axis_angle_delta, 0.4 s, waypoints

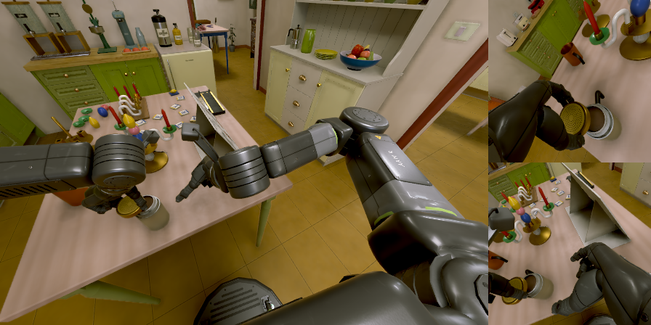R 367 40 194, 10 73 -67, 90 -36 -25, 60, tips 15 -4 124, 15 98 126, 6 43 74, -9 40 66, -22 39 60. L 380 205 152, 0 1 -100, -44 -90 -1, 60, tips 14 -5 124, 24 -79 125, 6 -80 126, -10 -43 56, -22 -42 51. Base. Camera 83 -23 541, 66 -20 -72, -29 -96 1

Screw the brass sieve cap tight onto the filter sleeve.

right position: -0.6 3.6 -3.9; rotation: 0.55 -0.70 -0.45 13.8; gripper: 5.9; thumb: 0.0 0.0 0.0; middle: 0.0 0.0 -0.1; ring: 0.0 0.0 0.0; little: 0.0 0.0 0.0
left position: 0.0 0.9 -0.4; rotation: 0.48 -0.16 0.86 2.6; gripper: 4.5; thumb: 0.0 -1.1 0.0; index: -0.1 0.4 0.0; middle: 0.0 0.5 -0.1; ring: 0.0 0.0 0.0; little: 0.1 0.0 0.1
base: 0.0 0.0 0.0
